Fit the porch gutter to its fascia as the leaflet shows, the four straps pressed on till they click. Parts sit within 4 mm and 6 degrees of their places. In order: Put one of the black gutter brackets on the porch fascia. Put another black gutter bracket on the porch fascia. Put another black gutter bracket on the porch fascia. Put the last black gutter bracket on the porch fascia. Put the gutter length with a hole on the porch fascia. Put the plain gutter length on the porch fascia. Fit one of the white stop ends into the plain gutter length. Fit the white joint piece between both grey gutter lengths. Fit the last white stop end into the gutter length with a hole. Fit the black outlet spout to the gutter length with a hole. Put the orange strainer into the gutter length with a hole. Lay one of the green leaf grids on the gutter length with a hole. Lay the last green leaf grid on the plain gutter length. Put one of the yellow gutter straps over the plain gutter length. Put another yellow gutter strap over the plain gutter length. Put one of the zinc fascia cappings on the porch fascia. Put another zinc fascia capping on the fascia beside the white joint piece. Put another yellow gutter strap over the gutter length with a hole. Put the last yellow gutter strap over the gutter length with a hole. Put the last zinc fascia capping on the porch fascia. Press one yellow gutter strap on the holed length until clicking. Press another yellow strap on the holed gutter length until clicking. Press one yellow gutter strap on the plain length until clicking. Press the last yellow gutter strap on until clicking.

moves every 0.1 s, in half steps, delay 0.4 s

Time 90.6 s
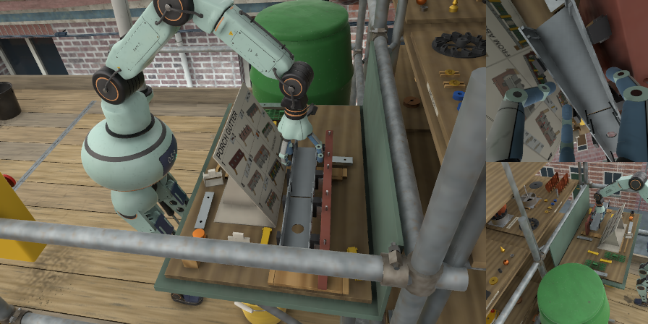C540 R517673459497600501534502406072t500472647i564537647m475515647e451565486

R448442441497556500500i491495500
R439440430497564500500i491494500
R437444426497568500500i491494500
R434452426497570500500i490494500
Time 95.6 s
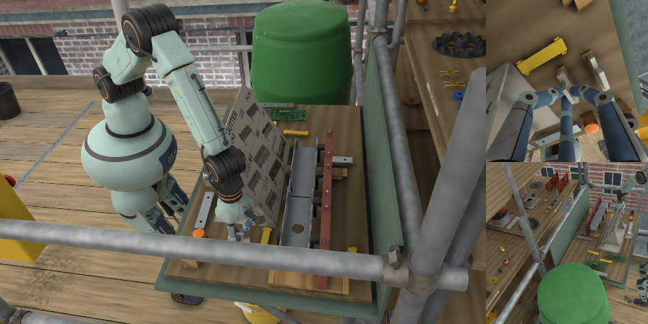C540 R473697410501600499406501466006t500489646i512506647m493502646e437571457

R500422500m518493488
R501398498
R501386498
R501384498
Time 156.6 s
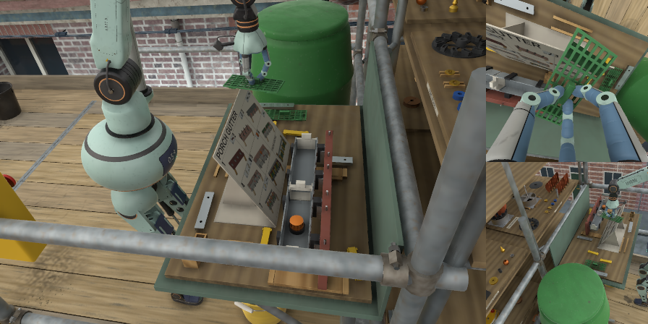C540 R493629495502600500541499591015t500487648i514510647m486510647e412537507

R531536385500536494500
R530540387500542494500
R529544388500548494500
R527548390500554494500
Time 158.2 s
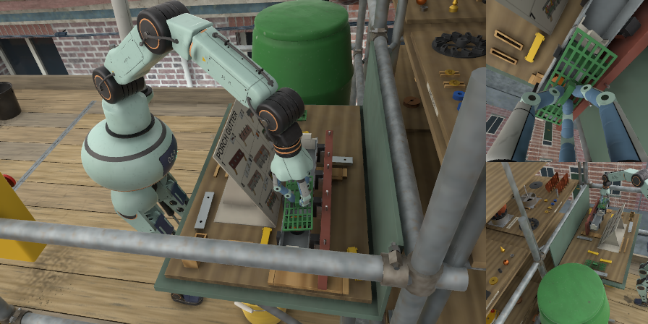C540 R514662404514599498598486483015t500487648i514510647m486510647e445575461

hold
R499504502499500502500
R499506502
R497508500
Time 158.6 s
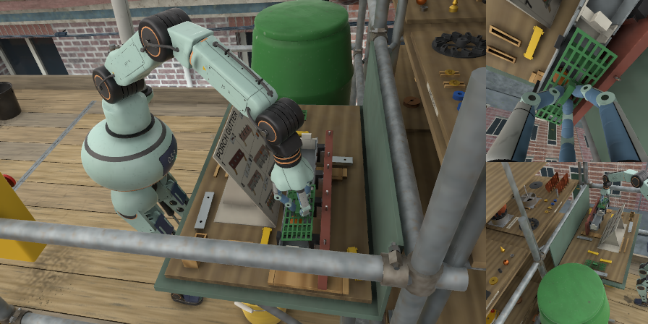C540 R514664402515599498597485482015t500487648i514510647m486510647e445576460

R496508502
R497512500
R499514502
R499512502
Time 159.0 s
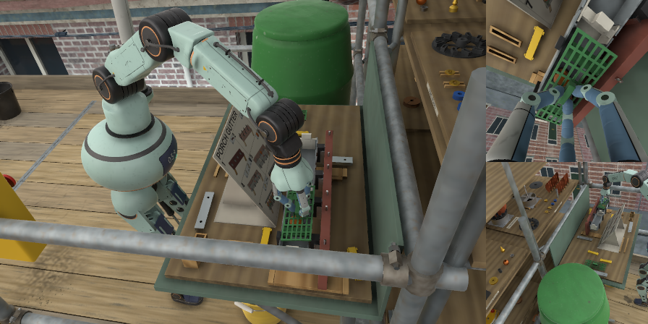C540 R514665402514599497597485482015t500487648i514510647m486510647e445576460

R497508500
R496504499500500503500
R494502500500500506500
R499502502501500511500
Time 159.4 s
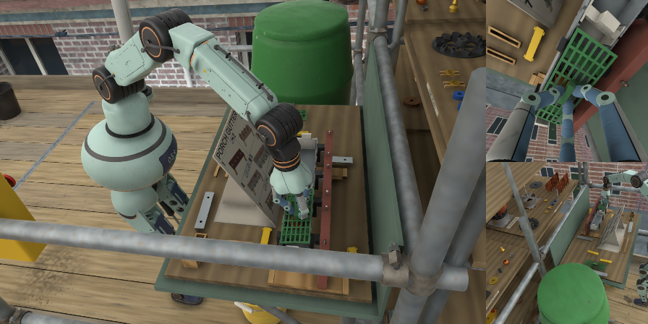C540 R513668403514599497597485482015t500487648i514510647m486510647e445576460

R503506500503500518500
R504508498503500518500
R504508498503500515500
R503506500
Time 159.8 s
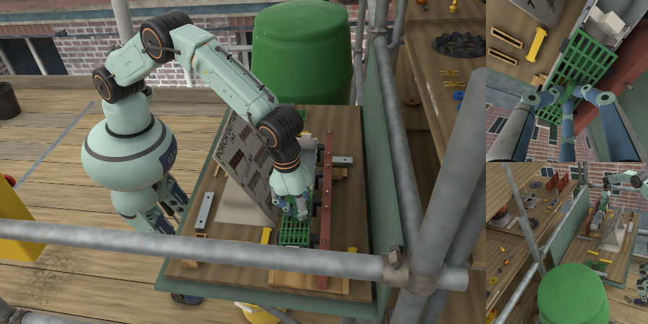C540 R513668403510599497598490482015t500487648i514510647m486510647e446578460

R502506501
hold
R503500500500500497500
R501500498
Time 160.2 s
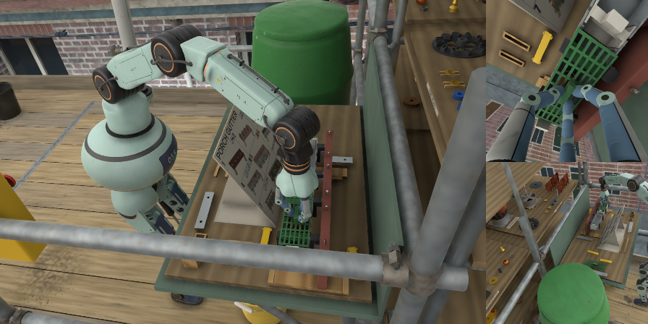C540 R513670402499600499598500482015t500487648i514510647m486510647e450586458

hold
hold
hold
Rt500507496i498495498m502495498
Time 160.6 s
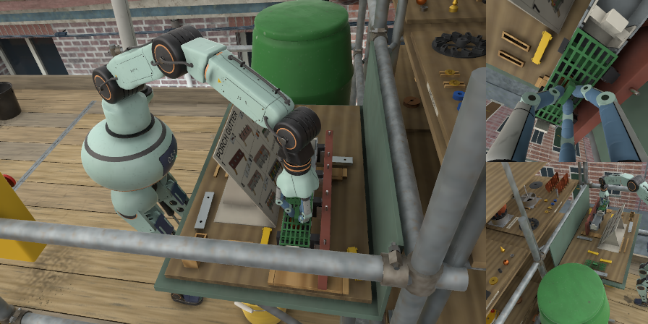C540 R513670403501600499598499482015t500487648i514510647m486510647e450586458

R500498500t500501500i499500500m501500500
R500496500t500498500i502501500m498501500
R500492500t500496500i504502500m496502500
R500488500t500488498i510504499m490504499
R500480503t500486498i511504500m489504500
R500468518500504500500t500492499i505501500m495502500
R501460540500510500500t500498500m499500500
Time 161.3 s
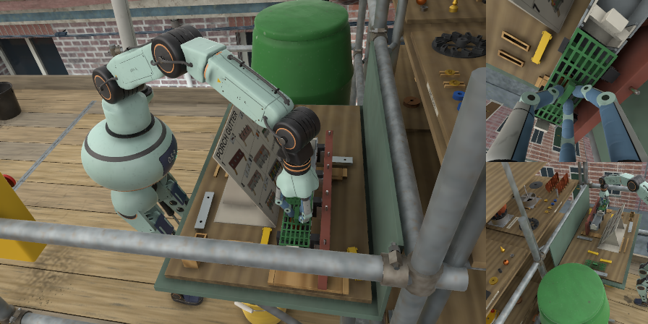C540 R513670402501600499598499482018t500485649i514511647m485511647e450585458

R502470575500520500500t500502500m502499500
R502488603500528500500m501499500
R502498616500532500500
R503500618502534501500
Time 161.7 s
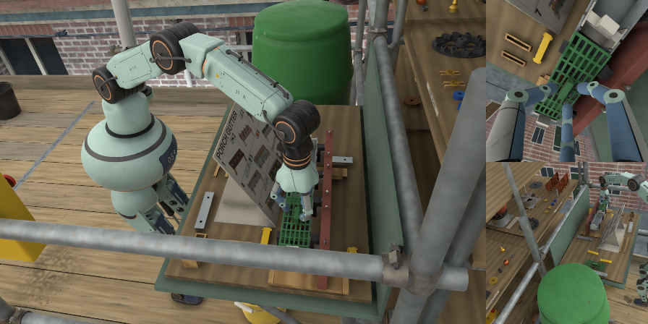C540 R513664405501600499598499480039t500473647i523514647m476514647e449580461

R503502618502534501500
R502502616502532501500
R500500618502532501500
R503500618502532501500
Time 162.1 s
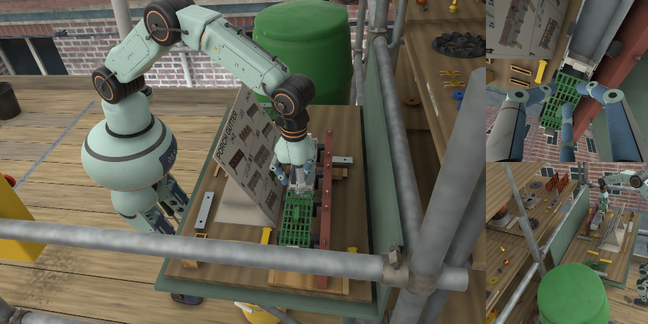C540 R514662427501600499592498460036t500474647i522513647m478513647e447566475

R503504618500532500500
R502508616501532498500
R502510616503532500500
R502516616502532501500
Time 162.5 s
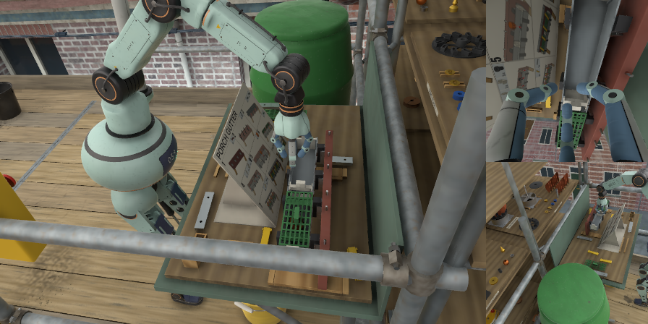C540 R514662453500600499579499438036t500474647i522513647m478513647e445559487

R503522615500532500500
R503526615501534498500
R501528613503532500500
R501532611502532501500
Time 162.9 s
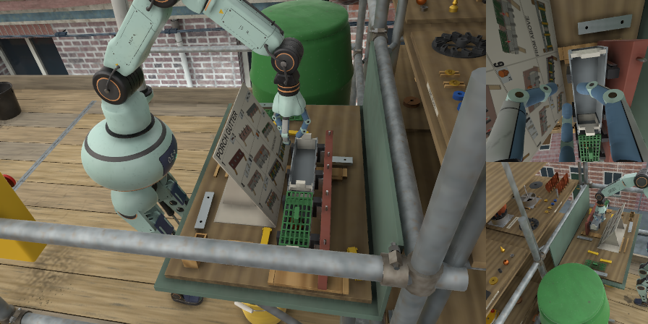C540 R515664478500600499562499422036t500474647i522513647m478513647e444555498

R503538612500532500500
R501540611501530498500
R501542611501530498500
R501540608500530500500
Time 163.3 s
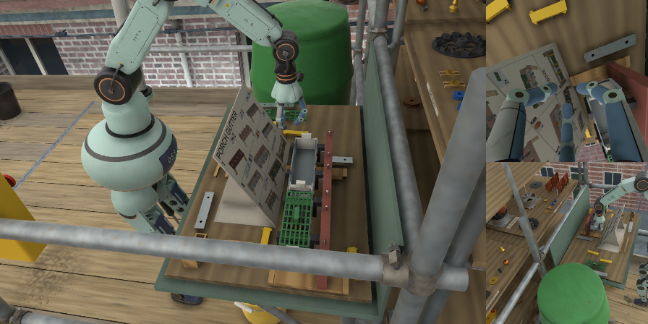C540 R515670503500600499541499409036t500474647i522513647m478513647e447556509

R502542609502530501500
R502542609503532500500
R502542609501532498500
R501540608501530498500
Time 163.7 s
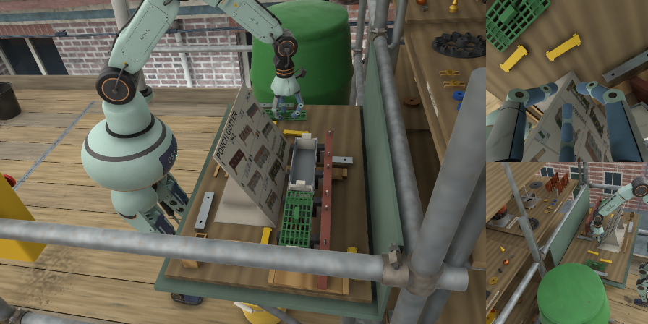C540 R516679528500600499519499402036t500474647i522513647m478513647e451561520

R503540596501526498500
R503538578501522498500
R501534545
R500526518500504500500
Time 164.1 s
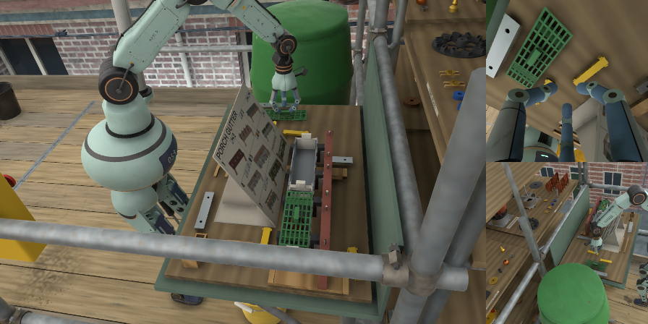C540 R516688552500600499496499400036t500474647i522513647m478513647e456569532

R499516504500502500500
hold
hold
hold
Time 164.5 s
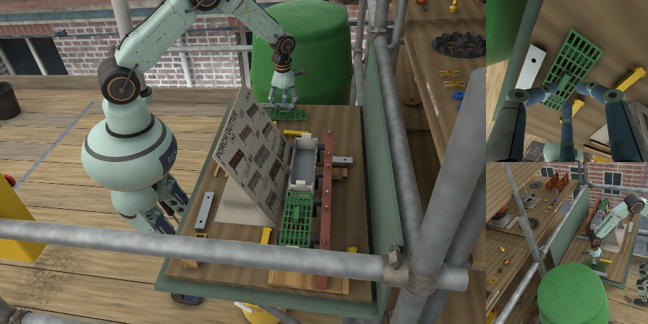C540 R517696566500600500483500401036t500474647i522513647m478513647e459576539

R500512497503500500500
R500526497
R500532497501502498500
R500528500
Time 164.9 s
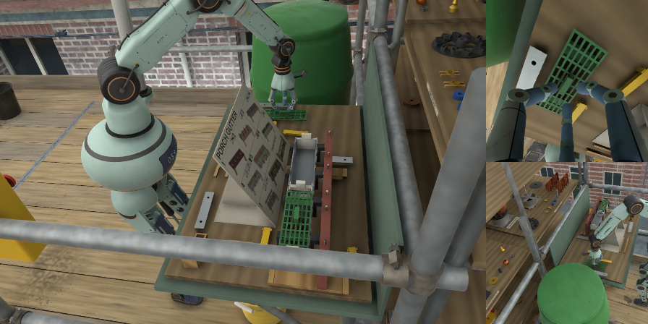C540 R517697566500600500482500402036t500474647i522513647m478513647e459576539

R500516500
hold
hold
hold
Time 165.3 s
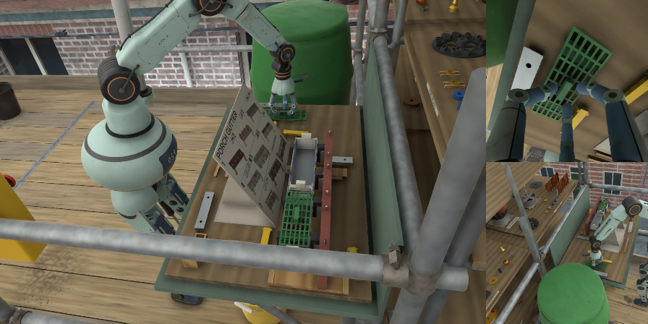C540 R517703566501600501481501402036t500474647i522513647m478513647e461579540

Rt500505501i497498501m503498501
hold
Rt500505501i496498501m503498501
Rt500505501i495497500m505497500
Rt500505500i494497499m505497499
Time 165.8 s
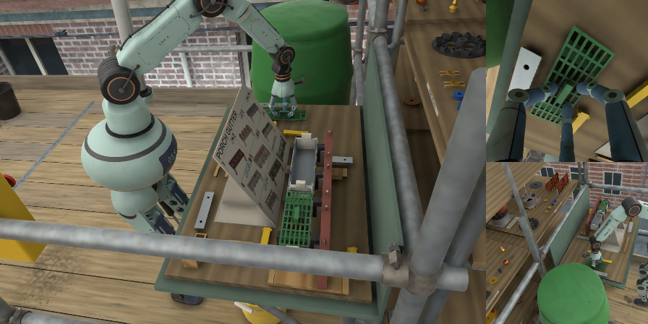C540 R517703565501600501481501402034t500475647i522513647m478513647e461580540

Rt500507500i495497499m506497499
Rt500508499
Rt500508498i498498499m503498499
Rt500510497i496496498m504496498
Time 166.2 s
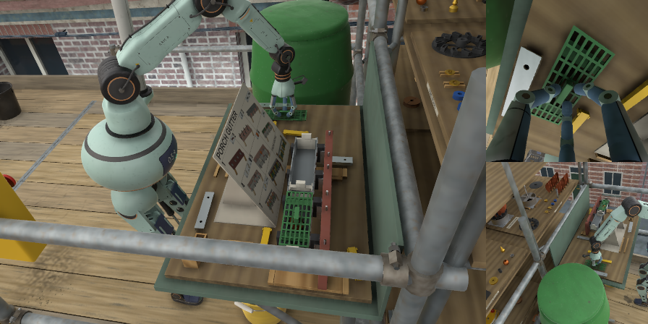C540 R517703565501600501482501402022t500482648i517510648m483510648e461580540

Rt500512495i495494497m505493497
Rt500513494i495492496m506491496
Rt500514493i495490496m505490496
R500498500t500515492m505490496
R500488500
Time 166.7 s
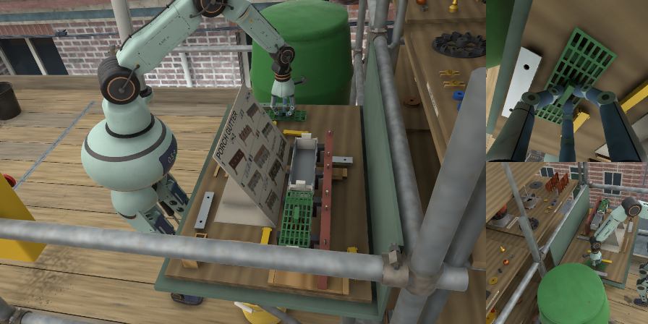C540 R517703565501600501482501402016t500487649i514510647m486510647e461580540

R500472500
R500444500500498500500
R501422493500496500500
R503410466500486500500
R505410439498474499500
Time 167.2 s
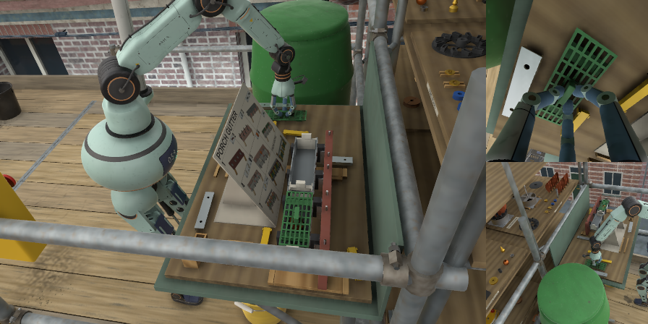C540 R517702565501600501481501402015t500487648i514510647m486510647e460578539

R507414420498468499500
R508418413500464497500
R508420413498462499500
R508420413497462497500
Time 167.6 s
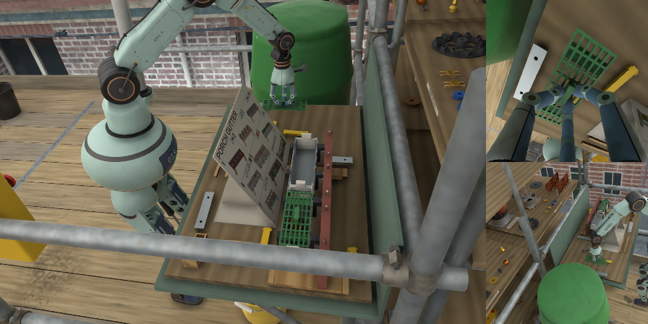C540 R517685561501600501489501401015t500487648i514510647m486510647e453566533

R506422411497464497500
R508424410497462497500
R509432406496460499500
R508444400496458499500
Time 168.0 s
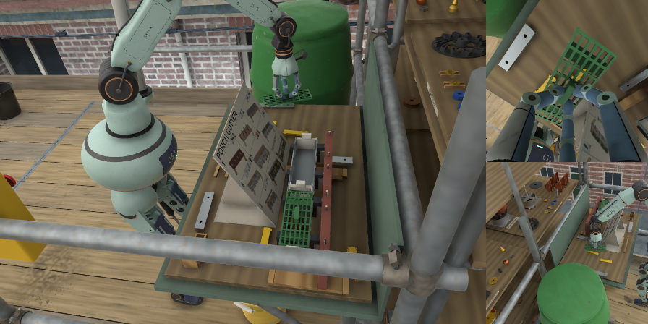C540 R519667542503600501516500401015t500487648i514510647m486510647e446556522

R509460390497454497500
R510474386495452496500
R508494384494452498500
R508508384494450498500
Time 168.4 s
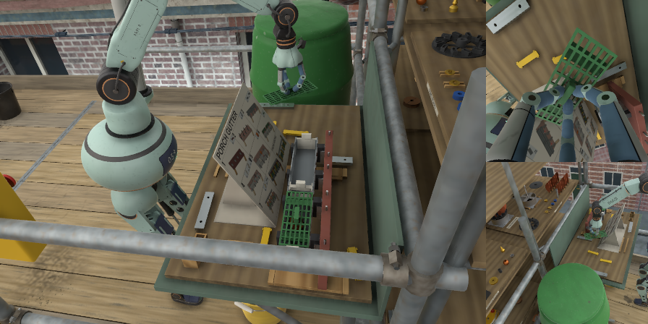C540 R520651522505600500544498410015t500487648i514510647m486510647e439550513

R508524384495450496500
R509536387495452496500
R508542391493454496500
R506544393493454496500
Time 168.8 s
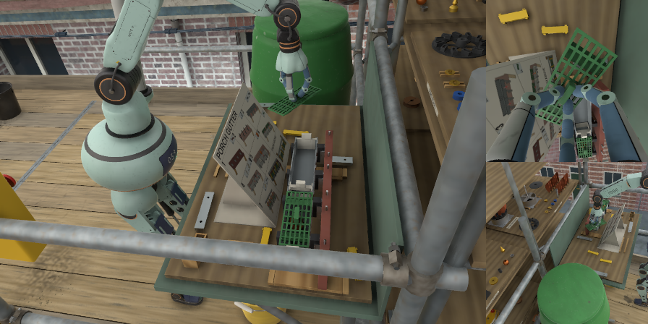C540 R522647497508600499573494432015t500487648i514510647m486510647e439550504

R507542404494460498500
R506538421494466498500
R504534451496478499500
R500528482498492499500
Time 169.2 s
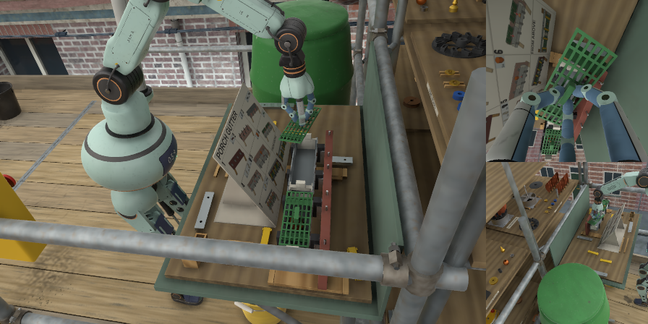C540 R524655472511599499592490462015t500487648i514510647m486510647e443556494

R500516497498498499500
R500504500
hold
hold
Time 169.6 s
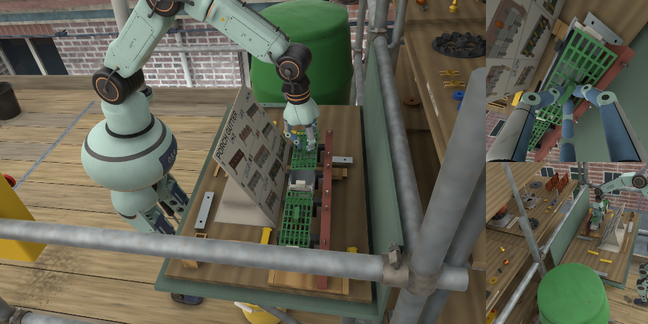C540 R525663458512599499598488482015t500487648i514510647m486510647e447561488

R497504500498502499500
R496508502498502496500
R496510502
R496510499498502496500
R497512500
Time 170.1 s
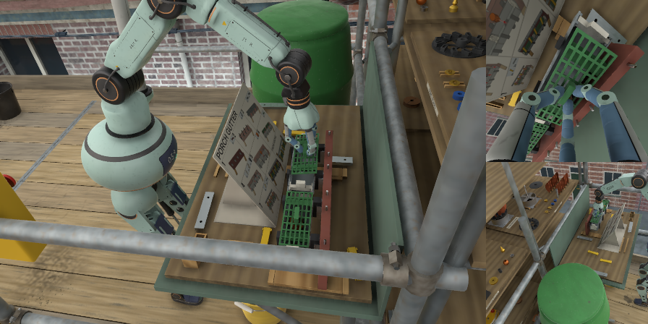C540 R525664457512599498598487482015t500487648i514510647m486510647e447561488

R499512502
R499512502
R497508500
R496504499500500503500
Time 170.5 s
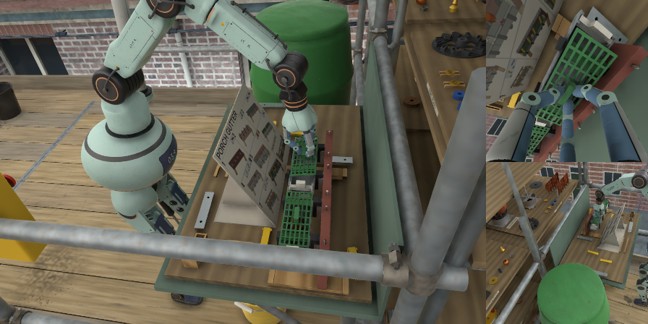C540 R524667457515599496597484481015t500487648i514510647m486510647e446560488

R494502500502500507500
R497502500503500513500
R503504500501500517500
R503508500503500518500
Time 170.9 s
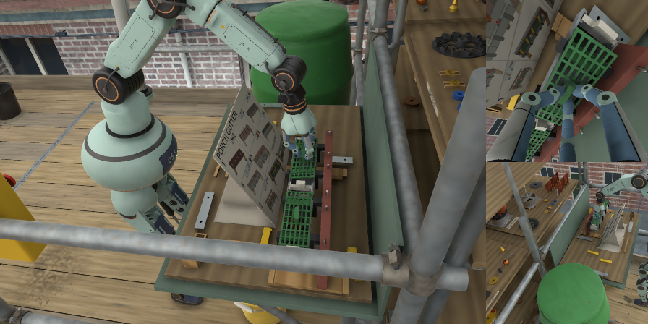C540 R524669458515599496597485481015t500487648i514510647m486510647e447561488

R503508500503500515500
R503506500
R500506500
R500504500
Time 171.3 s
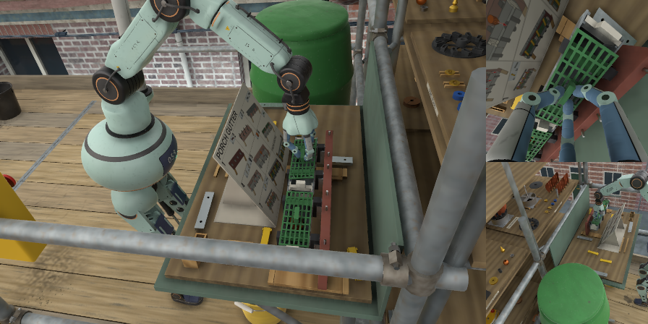C540 R523669458506600498598494481015t500487648i514510647m486510647e451565487

R502504501501500498500
hold
R501502498
hold
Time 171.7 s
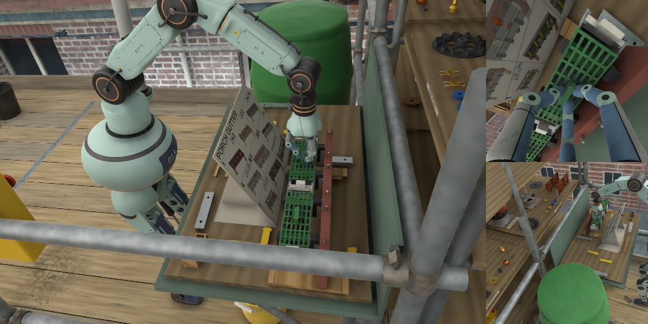C540 R524670458500600499598499481015t500488648i514510647m486510647e453567486

hold
Rt500511495i496494498m504494498
R500500500t500504498i499497499m501497499
R500498500t500499500i501500500m499500500
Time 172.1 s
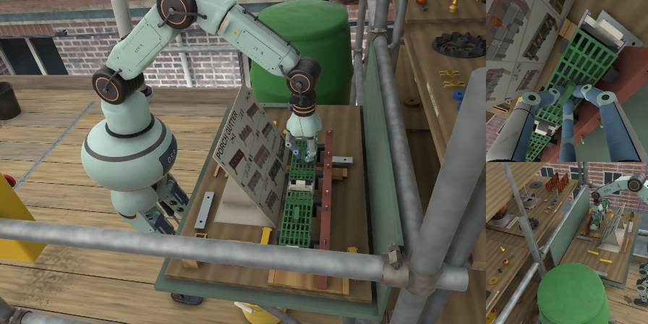C540 R524670458501600499598499481015t500487648i514510647m486510647e453567486

R502496501t500497500i503501500m497501500
R502488501t500495500i505502500m495502500
R500478503498498499500t500482498i515507499m485507499
R500466516498496499500t500482498m486506499
R500458537500494500500t500488499i508503500m492503500
R501468574502488501500t500497500i502500500m498500500
R499486604502484501500t500501500
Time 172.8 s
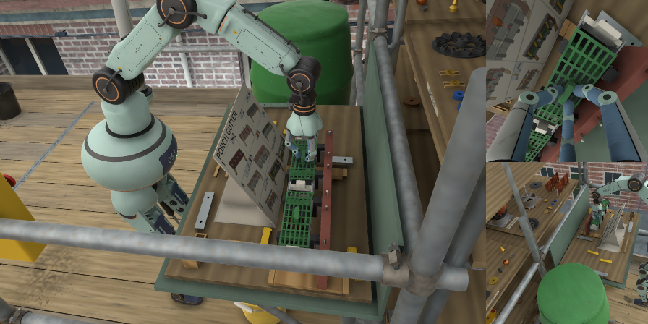C540 R524669458501600499598499481024t500483648i517512647m483512647e452566487

R502500616503482500500
R502508616503480500500
R500518615503480500500
R500532612503482500500
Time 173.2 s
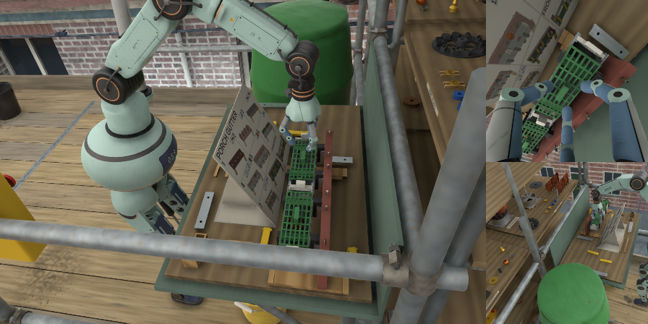C540 R524662469501600499599499488048t500468647i528516647m473516647e449560494

R499546607504482501500
R500558602504482501500
R501566595503484500500
R501570592501484498500
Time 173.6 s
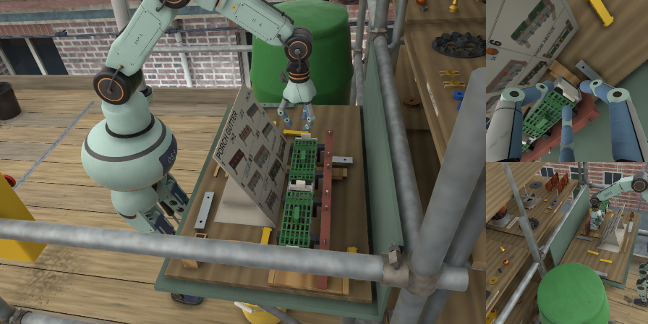C540 R524664494502600501600498502047t500468647i527516647m473516647e449559504

R499570588501484498500
R499572582503486500500
R498574558503490500500
R500570534
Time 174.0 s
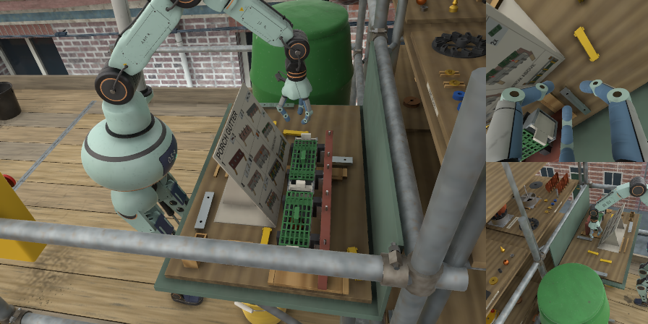C540 R524677516501600502599499515047t500468647i527516647m473516647e455565513

R500554516
R499536504500498500500
R498518499
hold
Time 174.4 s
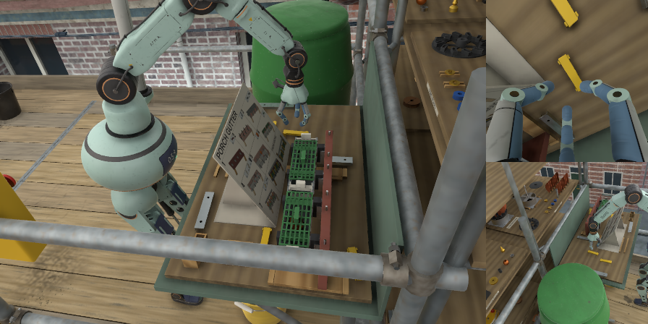C540 R524693531501600503597499524047t500468647i527516647m473516647e462573520

hold
hold
R502512501501500498500
R504524501
